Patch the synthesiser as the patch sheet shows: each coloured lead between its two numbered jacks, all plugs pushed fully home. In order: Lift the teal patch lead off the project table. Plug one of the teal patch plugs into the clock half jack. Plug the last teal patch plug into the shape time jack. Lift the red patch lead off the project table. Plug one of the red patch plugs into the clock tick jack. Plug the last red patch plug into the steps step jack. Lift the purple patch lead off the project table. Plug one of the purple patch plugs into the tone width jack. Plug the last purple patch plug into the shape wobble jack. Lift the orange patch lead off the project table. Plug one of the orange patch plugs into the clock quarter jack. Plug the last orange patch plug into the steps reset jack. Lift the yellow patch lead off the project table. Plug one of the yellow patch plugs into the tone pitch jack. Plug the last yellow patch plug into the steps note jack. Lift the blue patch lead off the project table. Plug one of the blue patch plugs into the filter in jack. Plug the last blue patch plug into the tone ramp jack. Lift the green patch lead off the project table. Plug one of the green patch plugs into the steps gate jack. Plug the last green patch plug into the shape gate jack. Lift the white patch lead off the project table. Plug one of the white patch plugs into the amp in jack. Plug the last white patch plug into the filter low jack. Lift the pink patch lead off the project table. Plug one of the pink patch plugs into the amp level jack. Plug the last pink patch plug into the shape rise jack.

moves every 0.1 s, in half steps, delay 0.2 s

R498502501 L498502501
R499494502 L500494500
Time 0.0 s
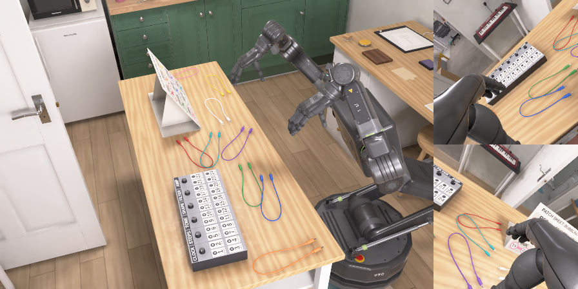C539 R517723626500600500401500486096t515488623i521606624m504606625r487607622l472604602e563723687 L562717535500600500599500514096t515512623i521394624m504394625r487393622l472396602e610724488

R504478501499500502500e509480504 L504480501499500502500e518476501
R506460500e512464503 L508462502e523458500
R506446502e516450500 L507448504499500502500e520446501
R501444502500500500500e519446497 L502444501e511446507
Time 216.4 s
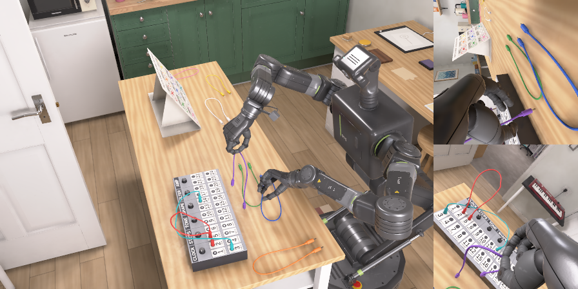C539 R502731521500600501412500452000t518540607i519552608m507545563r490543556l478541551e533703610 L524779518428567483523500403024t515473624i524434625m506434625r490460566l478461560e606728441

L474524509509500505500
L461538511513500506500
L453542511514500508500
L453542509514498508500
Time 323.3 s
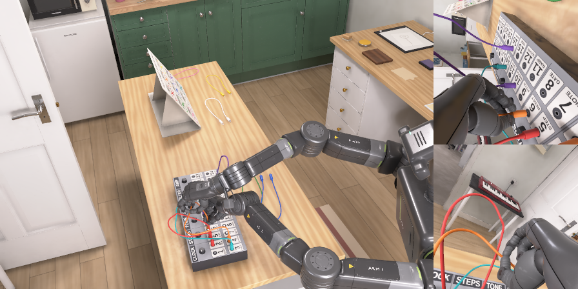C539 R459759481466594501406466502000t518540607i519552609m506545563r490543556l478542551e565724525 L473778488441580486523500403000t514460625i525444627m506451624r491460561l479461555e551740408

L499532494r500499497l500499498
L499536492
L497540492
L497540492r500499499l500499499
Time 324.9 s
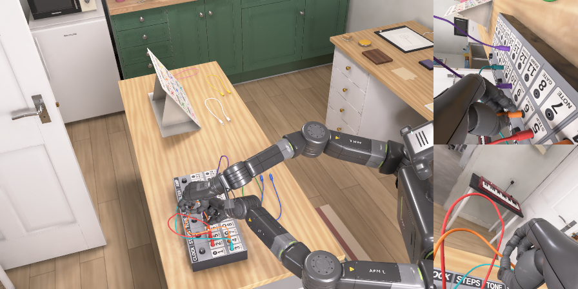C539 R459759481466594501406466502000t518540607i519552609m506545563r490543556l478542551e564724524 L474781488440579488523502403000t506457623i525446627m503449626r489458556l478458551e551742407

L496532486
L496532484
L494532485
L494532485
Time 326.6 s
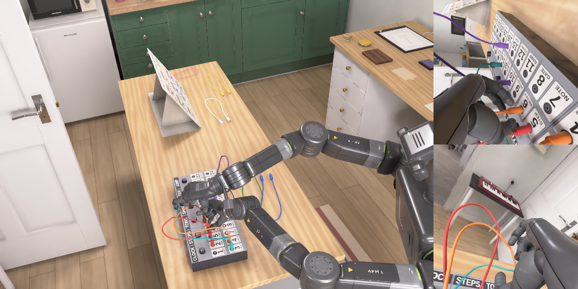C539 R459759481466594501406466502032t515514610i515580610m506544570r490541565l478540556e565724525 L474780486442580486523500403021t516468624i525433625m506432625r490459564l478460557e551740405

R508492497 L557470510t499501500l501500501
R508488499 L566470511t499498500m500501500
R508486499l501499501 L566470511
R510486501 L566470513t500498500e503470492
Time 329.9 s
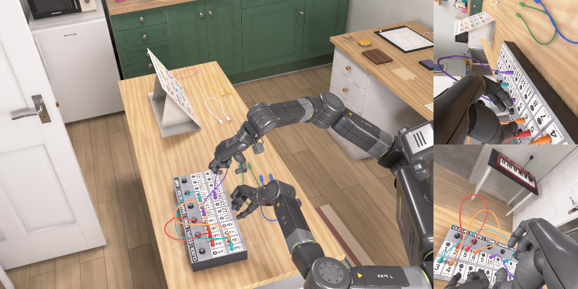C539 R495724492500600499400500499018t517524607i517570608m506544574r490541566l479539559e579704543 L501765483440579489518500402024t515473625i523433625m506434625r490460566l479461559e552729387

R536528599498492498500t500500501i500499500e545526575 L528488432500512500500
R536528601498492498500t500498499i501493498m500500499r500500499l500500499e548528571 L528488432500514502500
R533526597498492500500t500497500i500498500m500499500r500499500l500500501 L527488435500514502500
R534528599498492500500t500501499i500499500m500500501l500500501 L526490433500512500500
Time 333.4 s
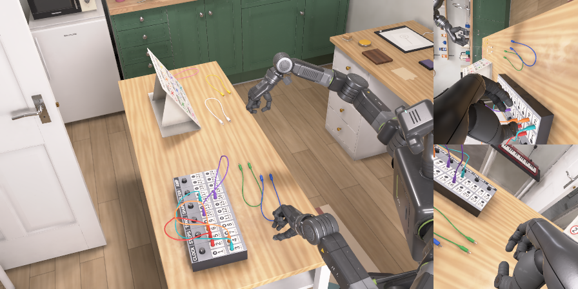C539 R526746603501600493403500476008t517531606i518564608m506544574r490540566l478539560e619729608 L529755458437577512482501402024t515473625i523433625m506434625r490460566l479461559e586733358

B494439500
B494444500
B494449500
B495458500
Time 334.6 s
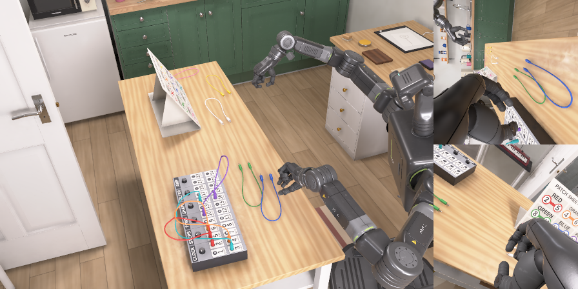C539 R534745648501600494403500475008t517531606i518564608m506544574r490540566l478539560e626728655 L537755502437577512483501402024t515473625i523433625m506434625r490460566l479461559e596734405

B517445499
B518442500
L495504493500500500500 B519441500
B519443499
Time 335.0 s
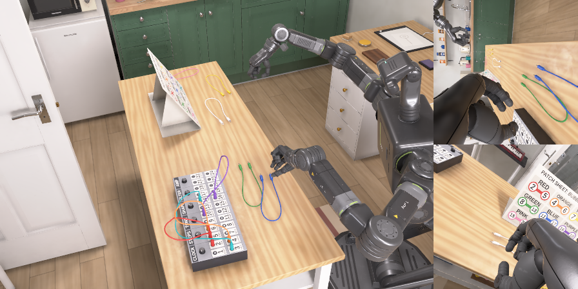C539 R530746671501600493403499476008t517531606i518564608m506544574r490540566l478539560e622728674 L533754526437577512482500402024t515473625i523433625m506434625r490460566l479461559e591733425

B518445499
B516451499
B513460500
B509470500
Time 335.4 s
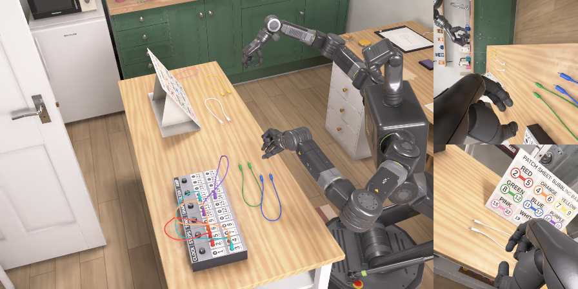C539 R524747696501600493403500476008t517531606i518564608m506544574r490540566l478539560e617728699 L527755550437577512482500402024t515473625i523433625m506434625r490460566l479461559e585734449

B505481500
B503492500
B506493500
B514486500
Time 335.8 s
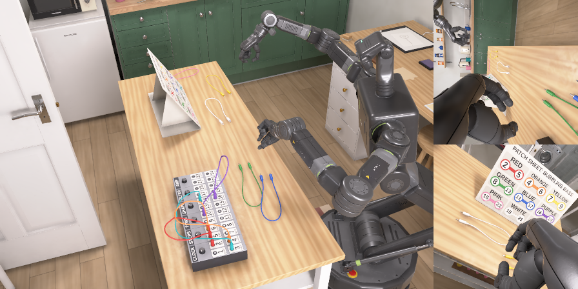C539 R522746707501600493403499476008t517531606i518564608m506544574r490540566l478539560e614728713 L525755562437577512482500402024t515473625i523433625m506434625r490460566l479461559e583734463

B523476500
B531467500
B537460500
B541456500
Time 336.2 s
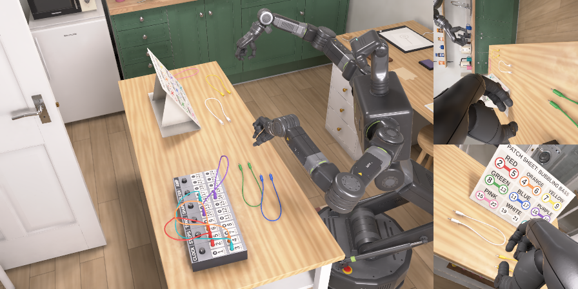C539 R516746714501600494403500476008t517531606i518564608m506544574r490540566l478539560e609728719 L519755568437577512482501402024t515473625i523433625m506434625r490460566l479461559e577734470

B543453501
B545452501
B545453501
B543457500
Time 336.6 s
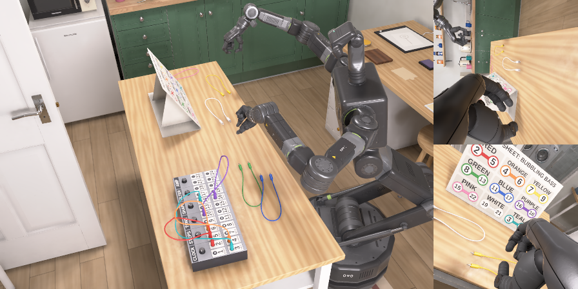C539 R498746737501600493403500476008t517531606i518564608m506544574r490540566l478539560e590728744 L501755591437577512482501402024t515473625i523433625m506434625r490460566l479461559e559734495

L508498503 B538461500
B530468500
B522475500
B513484500
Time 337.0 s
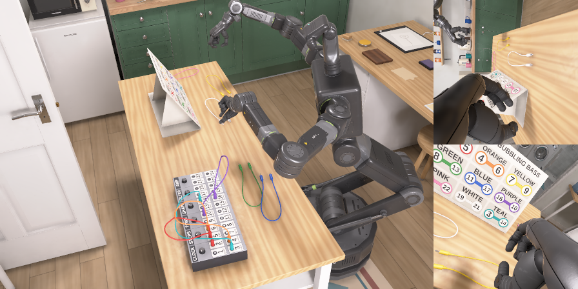C539 R484747754502600493403500476008t517531606i518564608m506544574r490540566l478539560e580729759 L487755609437577512482500402024t515473625i523433625m506434625r490460566l479461559e546733509

hold
hold
hold
hold
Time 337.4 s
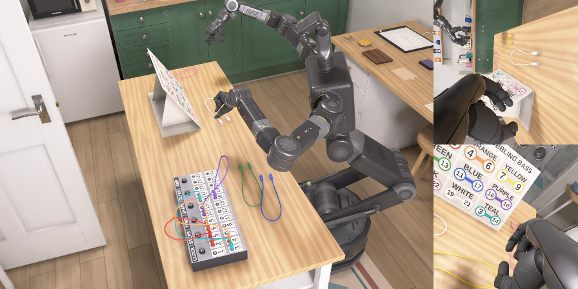C539 R480747760501600493403500476008t517531606i518564608m506544574r490540566l478539560e574729767 L483755614437577512482500402024t515473625i523433625m506434625r490460566l479461559e541733517

hold
hold
hold
hold
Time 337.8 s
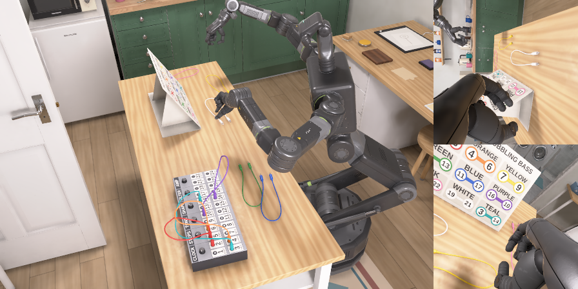C539 R481747759501600493403500476008t517531606i518564608m506544574r490540566l478539560e574729767 L483755614437577512482500402024t515473625i523433625m506434625r490460566l479461559e541733517

hold
hold
R500504500
R490526503
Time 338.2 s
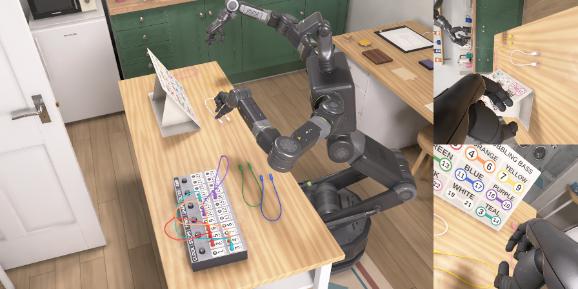C539 R481746759501600493403500476008t517531606i518564608m506544574r490540566l478539560e574729767 L484755614437577512482500402024t515473625i523433625m506434625r490460566l479461559e541733517

R481550508
R469576514500502500500
R462592516
R460602519500502500500
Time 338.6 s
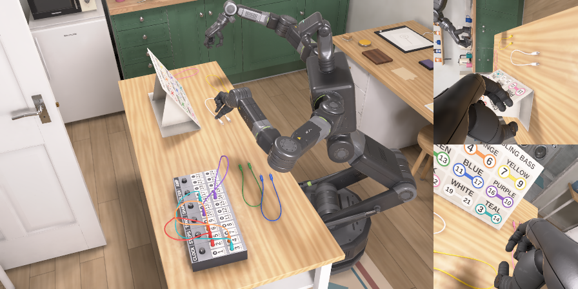C539 R478753761501600493403500476008t517531606i518564608m506544574r490540566l478539560e573730767 L484755614437577512482500402024t515473625i523433625m506434625r490460566l479461559e541733517

R460600519
R460600519500502502500e464524486
R460598517502504502500
R469576514
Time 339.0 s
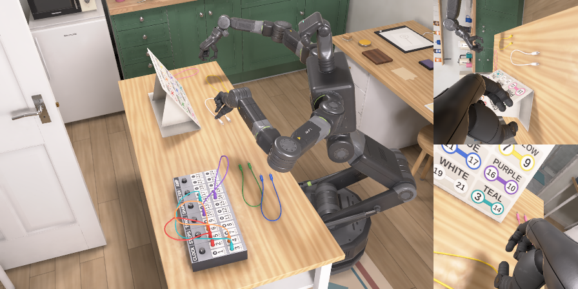C539 R467777765502600493403500477008t517531606i518564608m506544574r490540566l478539560e566738764 L483755614437577512482500402024t515473625i523433625m506434625r490460566l479461559e541733517

R479554508
R491528505
hold
R502500498500500500500
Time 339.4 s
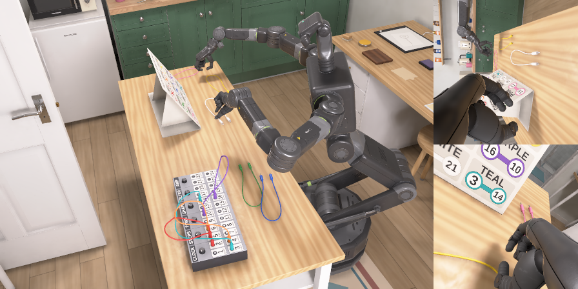C539 R462789768502600493402500479008t517531606i518564608m506544574r490540566l478539560e560742761 L483755614437577512482500402024t515473625i523433625m506434625r490460566l479461559e541733517

hold
hold
R502520498
R504540498
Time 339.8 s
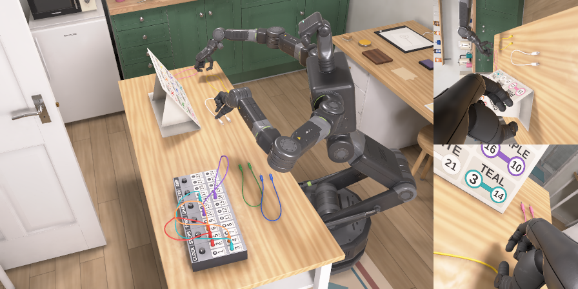C539 R462789768502600493402500479008t517531606i518564608m506544574r490540566l478539560e560742761 L484755614437577512482500402024t515473625i523433625m506434625r490460566l479461559e541733517

R506556497
R506556497
R504546498500502502500
R502532498
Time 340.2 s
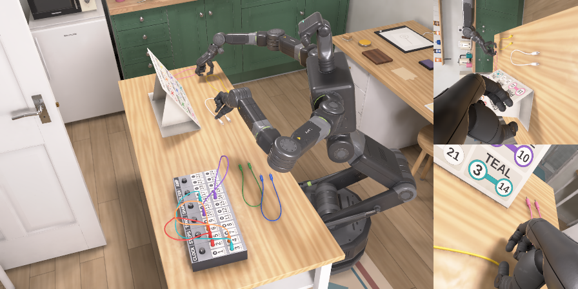C539 R463798767502600493402500479008t517531606i518564608m506544574r490540566l478539560e560745761 L483755614437577512482500402024t515473625i523433625m506434625r490460566l479461559e541733517

R502520498
R502512498
hold
hold
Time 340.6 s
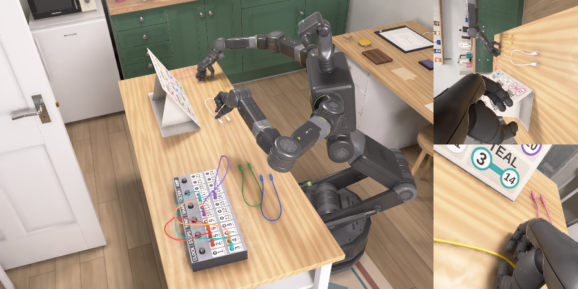C539 R463804767501600493402500480008t517531606i518564608m506544574r490540566l478539560e561749761 L484755614437577512482500402024t515473625i523433625m506434625r490460566l479461559e541733517

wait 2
Rt500505500i500495500
R502504498
hold
Ri500495500
hold
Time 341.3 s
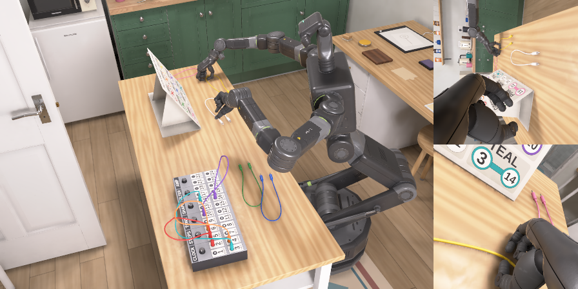C539 R463804767501600493402499480003t517534606i518561608m506543574r490540566l478539560e561749761 L484755614437577512482500402024t515473625i523433625m506434625r490460566l479461559e541733517

R502506500t500501500i500496500
Rt500502500i500496500
Ri500496500
Rt500503501i500496501
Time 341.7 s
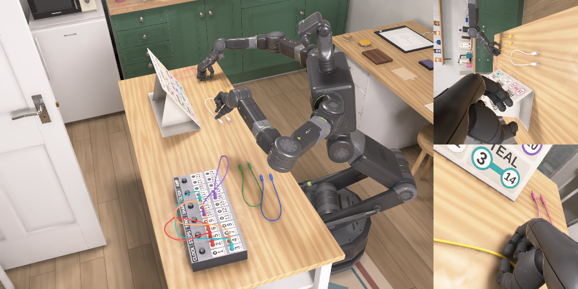C539 R463804767501600493402499480000t517536606i519556607m506543574r490540566l478539560e561749761 L484755614437577512482500402024t515473625i523433625m506434625r490460566l479461559e541733517

Ri500496500
Rt500504500i501496500
Rt500504500i501495499
Rt500500499i500498500
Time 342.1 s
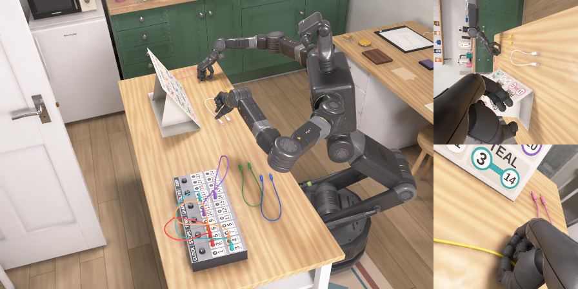C539 R463804767501600493402499480000t517538607i519553608m506543574r490540566l478539560e561749761 L484755614437577512482500402024t515473625i523433625m506434625r490460566l479461559e541733517

R502506500t501508495i501492495m500500499r500500499l501500499
Rt502516489i503485489m500500497r500500497l501500497
Rt503522485i504481485
R504504500m500500497r500500497
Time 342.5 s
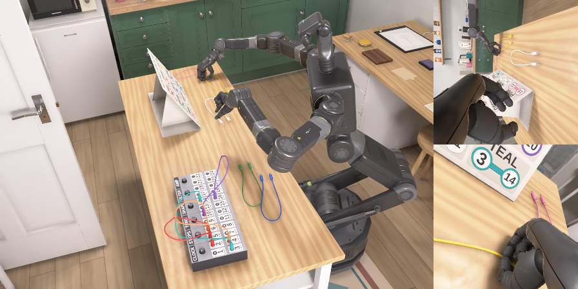C539 R463804767501600493402499479000t518538606i519552608m506543574r490540566l479539560e560749761 L483755614437577512482500402024t515473625i523433625m506434625r490460566l479461559e541733517

Rm500500497r500500497l501500497
Ri504481485m500500497
Rm500500497r500500497
Rm500500497r500501497l500500498
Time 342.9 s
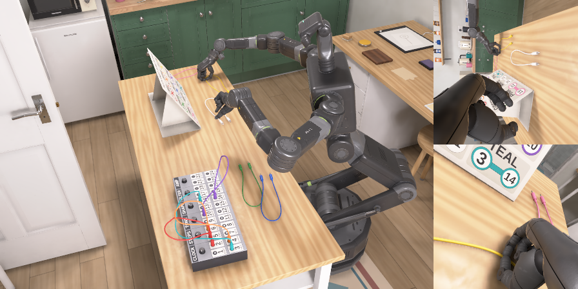C539 R463804767501600493402499480000t518539606i520552608m506544570r490540562l479539556e561749761 L484755614437577512482500402024t515473625i523433625m506434625r490460566l479461559e541733517

Rm500500497l500500498
Rm500500497r500501497l500500498
R502498500m500500497l500501498
R504488500m500501498r500501498
R502460500m500501498
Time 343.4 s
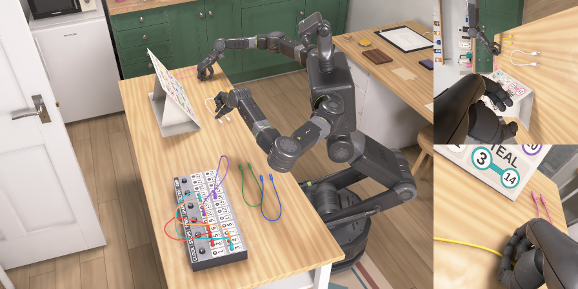C539 R463804767501600493402499480000t518539606i519552608m507544566r490541558l479539553e561749761 L484755614437577512482500402024t515473625i523433625m506434625r490460566l479461559e541733517

R502424498500500500500r500501499l500501499
R502422496m500501499r499501499
R502460498l500501499
Rr500501499
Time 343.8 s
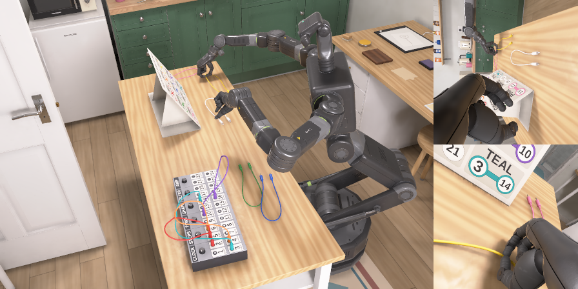C539 R463796767501600493402500480000t518539606i519552608m507545563r490541557l478540552e561746762 L483755614437577512482500402024t515473625i523433625m506434625r490460566l479461559e541733517

R500502500l500501500
Rr500501500
hold
R504496496
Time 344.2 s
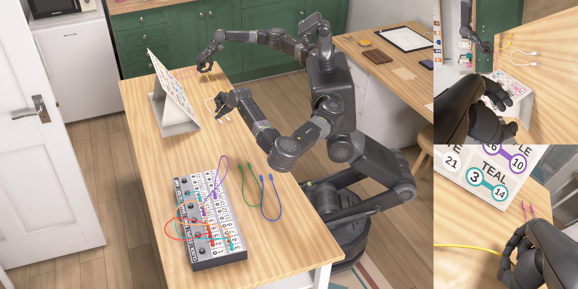C539 R463791767501600493402500479000t518539606i519552608m507545562r490542556l478542551e561744762 L483755614437577512482500402024t515473625i523433625m506434625r490460566l479461559e541733517

R511480487500500502500
R520458478500500504500
R531436468501500506500
R538424459501500506500e547468521
